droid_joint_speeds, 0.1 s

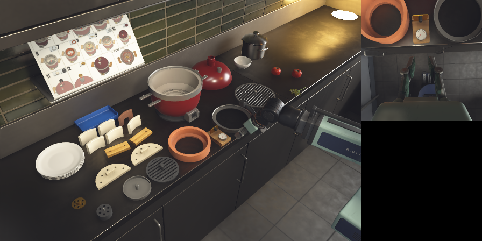R joints -14 91 6 6 -8 -62 17, 623 115 120, 50 0 -86, -1 -100 0, 32. Torso joints 715. Base. Camera 75 955 1028, 56 -50 -65, -67 -75 0

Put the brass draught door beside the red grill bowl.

[0.02, 0.00, -0.001, -0.001, 0.02, 0.00, -0.02, 0.67, 0.000, 0.228, -0.001, 0.00]
